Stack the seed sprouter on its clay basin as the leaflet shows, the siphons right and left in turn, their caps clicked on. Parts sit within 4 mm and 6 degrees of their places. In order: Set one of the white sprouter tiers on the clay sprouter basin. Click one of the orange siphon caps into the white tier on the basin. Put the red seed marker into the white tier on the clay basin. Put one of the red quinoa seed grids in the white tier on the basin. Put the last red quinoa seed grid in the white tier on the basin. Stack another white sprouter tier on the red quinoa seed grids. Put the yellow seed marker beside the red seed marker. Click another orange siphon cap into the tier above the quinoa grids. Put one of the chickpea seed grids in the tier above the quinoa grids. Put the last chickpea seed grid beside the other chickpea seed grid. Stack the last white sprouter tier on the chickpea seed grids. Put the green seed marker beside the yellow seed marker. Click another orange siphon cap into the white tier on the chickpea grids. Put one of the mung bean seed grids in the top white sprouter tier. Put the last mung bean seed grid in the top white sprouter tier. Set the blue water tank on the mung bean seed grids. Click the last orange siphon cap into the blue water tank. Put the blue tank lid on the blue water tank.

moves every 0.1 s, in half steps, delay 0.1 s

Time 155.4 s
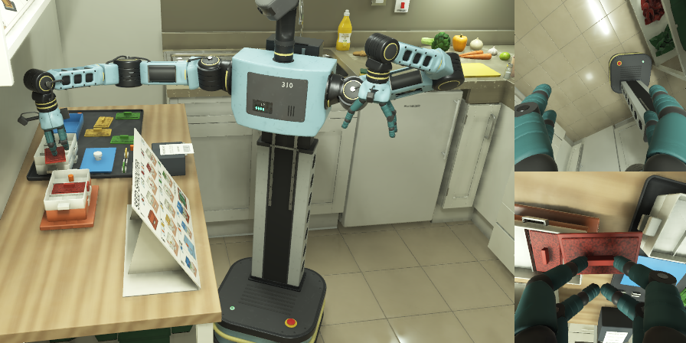C529 R355691619512599505464500593027t519479631i519522631m481508627r481492627e400646672 L586648590500600500407500535112t519566631i519434631m481434631r481566631e645620628

hold
hold
hold
hold
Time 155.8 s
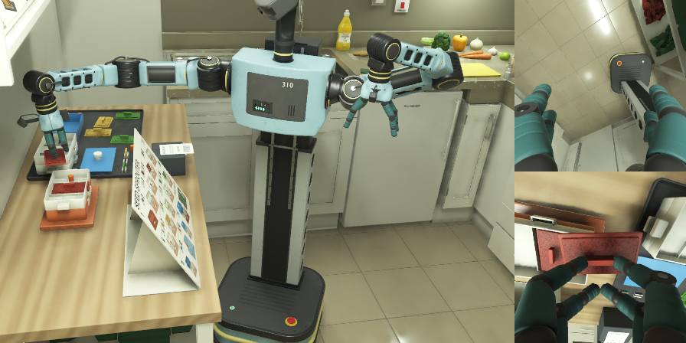C529 R356691617512599505463499593027t519479631i519522631m481508627r481492627e400646671 L587649591500600500406500534112t519566631i519434631m481434631r481566631e646620632

hold
hold
hold
hold
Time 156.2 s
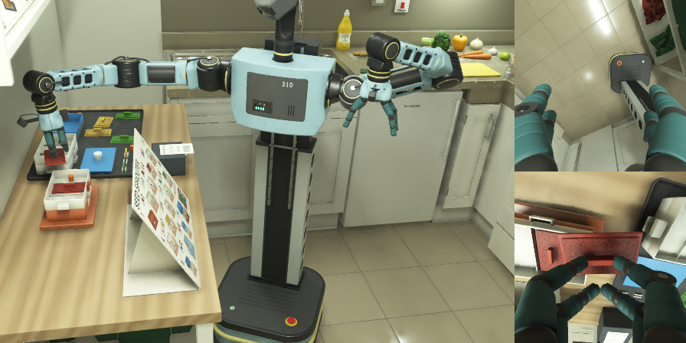C529 R355691617512599505463500593027t519479631i519522631m481508627r481492627e400646671 L587649591500600500406500534112t519566631i519434631m481434631r481566631e646620632

R507500487500484500500
R513502472500466500500
R525506442500432500500
R536512416500402500500
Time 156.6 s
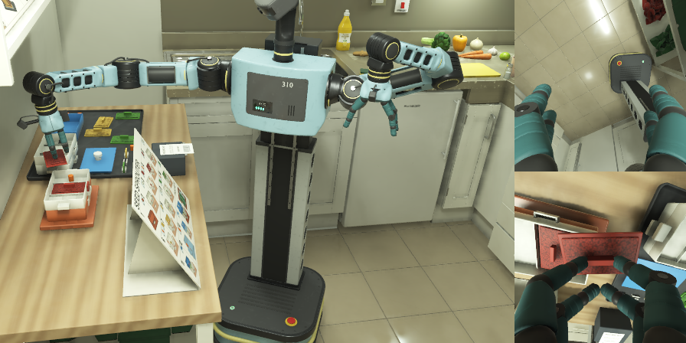C529 R356691615511599506454500589027t519479631i519522631m481508627r481492627e400646670 L587649591500600500406500534112t519566631i519434631m481434631r481566631e646620632

R546514396500378500500t500508498i500485495
R550516387502368501500
R551514383500364500500
R549514389500368500500
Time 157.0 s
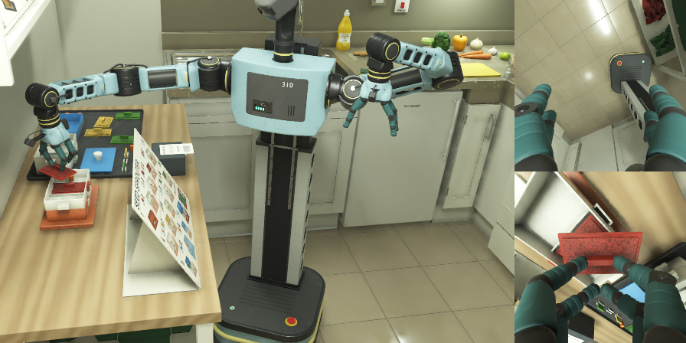C529 R363694599506599512411499546027t519479631i519522631m481508627r481492627e401648658 L587649591500600500406500534112t519566631i519434631m481434631r481566631e646620632

R541510407500390500500
R530508431499416502500
R519504459499448502500
hold
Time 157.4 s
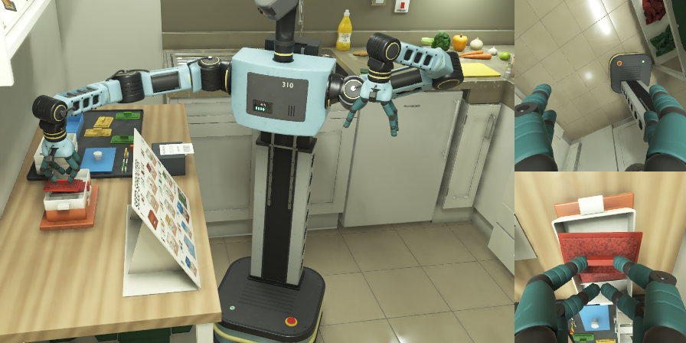C529 R368696585498599514401499490027t519479631i519522631m481508627r481492627e406648645 L587649591500600500406500534112t519566631i519434631m481434631r481566631e646620632

hold
hold
hold
hold
R504508501
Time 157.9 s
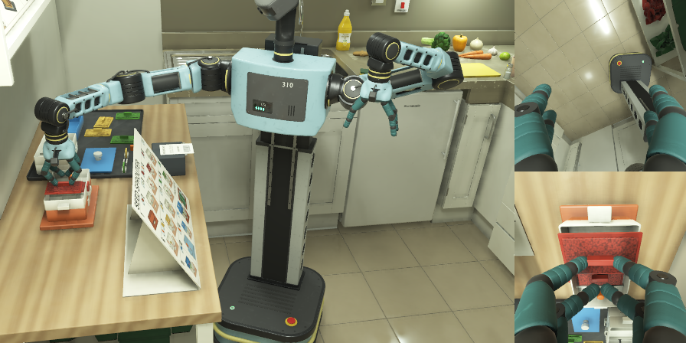C529 R369696583497599513402499482027t519479631i519522631m481508627r481492627e406648644 L587649591500600500406500534112t519566631i519434631m481434631r481566631e646620632

R504520501501500498500
R501532502
R501540502
R501544502
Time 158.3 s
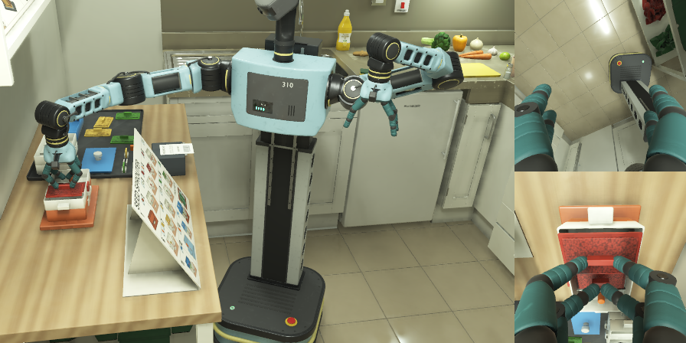C529 R369699583497599514402500482027t519479631i519522631m481508627r481492627e407649643 L587649591500600500406500534112t519566631i519434631m481434631r481566631e646620632

R501542502
R501534502
R501528502t500507498i500489497
Rt500502499i500496499
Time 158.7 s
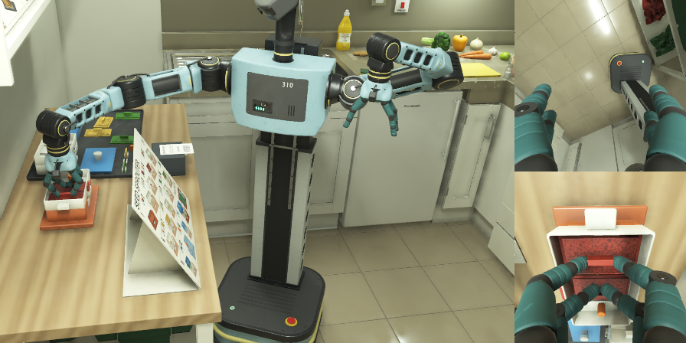C529 R369706583498599514402500482027t519479631i519522631m481508627r481492627e407652643 L587649591500600500406500534112t519566631i519434631m481434631r481566631e646620632

Rt500499500i500501500m500501500r500499500
Rt500497500i500503500m500503500r500497500
Rt500495500i500505500m500506501r500494501
Rt500493500i500506500m500514503r500487503
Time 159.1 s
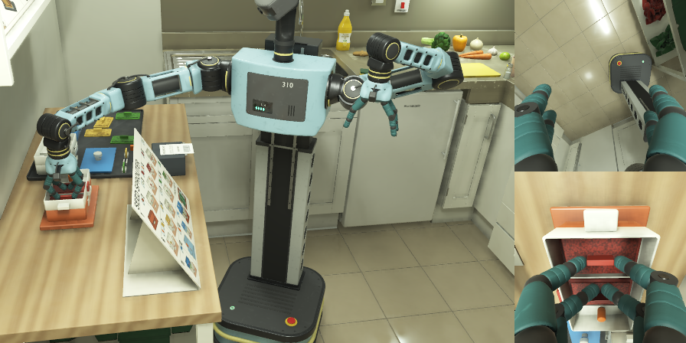C529 R369708583497599514402500482032t519476631i519524631m481509627r481490627e407653643 L587649591500600500406500534112t519566631i519434631m481434631r481566631e646620632

Rt500497500i500503500m500514503r500486503
Ri500501500m500512503r500488503
Ri500499500m500508502r500492502
hold
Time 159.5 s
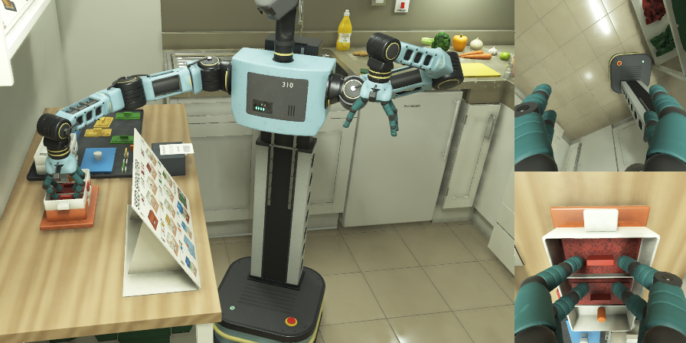C529 R369708583497599514402500482040t519472631i519528631m481523630r481476630e407653644 L587649591500600500406500534112t519566631i519434631m481434631r481566631e646620632

hold
R501482502
R501462502r500499500
R501434502
